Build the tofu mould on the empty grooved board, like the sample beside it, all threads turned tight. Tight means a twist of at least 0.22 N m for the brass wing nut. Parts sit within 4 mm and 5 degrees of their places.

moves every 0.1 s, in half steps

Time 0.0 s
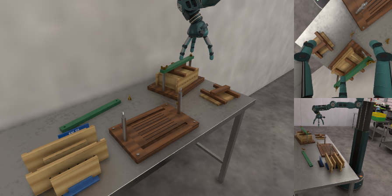C530 R560568482500600500415500553148t500416653i573542653m427542653e564490431

hold
R490508500503506503500t500506500i495497500m505497500
R474520500506516505500t500512500i490494500m510494500
R454538499511530509500t500511500i490494500m510494500
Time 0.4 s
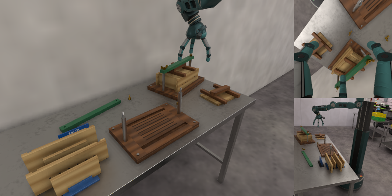C530 R557571482498600503419496559135t500424653i565538653m435538653e563492431

R434554498515546513500t500509500i491495500m509495500
R423558494517558514500t500506500i491495500m509495500
R419556485515566513500t500505500i491495500m509495500e479532485
R424550479512570510500t500505500i491495500m509495500
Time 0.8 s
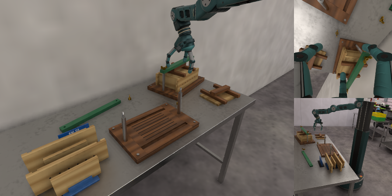C530 R543581481493599515446484582115t500432653i556532653m444532653e560503427

R429544473506572508500t500507500i491495500m509495500e477528481
R434538467503572505500t500508500i491495500m510495500e480558474
R437534464502572501500t500508500i490494500m510494500e482566465
R438532459500572500500t500508500i490494500m510494500e482562462
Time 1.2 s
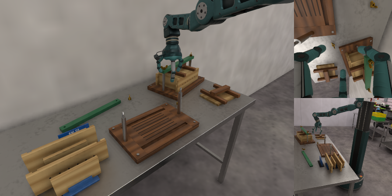C530 R528590473501598521500479598090t500442653i544526653m456525653e555512422

R439530458500570500500t500508500i490494500m510494500e482554462
R440528456501570498500t500508500i490494500m510494500
R444526454501572498500t500508500i489494500m511494500
R446524456503572500500t500511500i489494500m511494500
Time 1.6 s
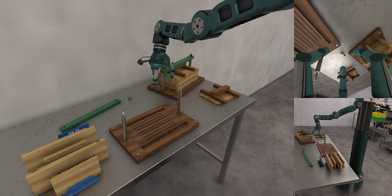C530 R516596464512598518547478586065t500452653i532519653m468518653e551522414

R447524457502572501500t500512500i495497500m505497500
R447524457502572501500t500512500i495497500m505497500
R449524455502572504500t500513500i496498500
R449522455503572505500t500504499i493496498m507496498
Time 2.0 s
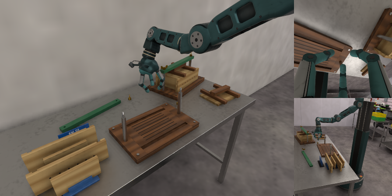C530 R505601455519598511583478551045t500467653i526515653m474515653e548531406

R451522455504572508500t500514495i480489491m519489491
R451522455503572513500t500502499i498499499m502499499
R450522454501572514500t500510498i492495497m508495497
R450522454500570518500t500497502i510506504m490506504
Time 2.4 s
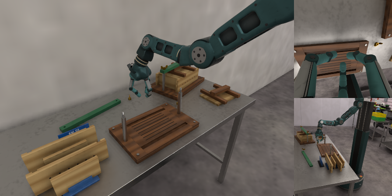C530 R494605445514599504599485503026t500475651i516509649m483510649e548540396

R451522452501566521500
R459520456498556522500t500496502
R467512468498542519500
R480508481500526513500
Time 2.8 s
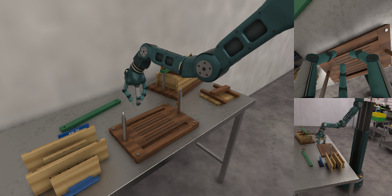C530 R486608438501600500595499468040t500471652i524514652m475514652e550547387

R494504492501512506500
hold
hold
R500500500
B502500504
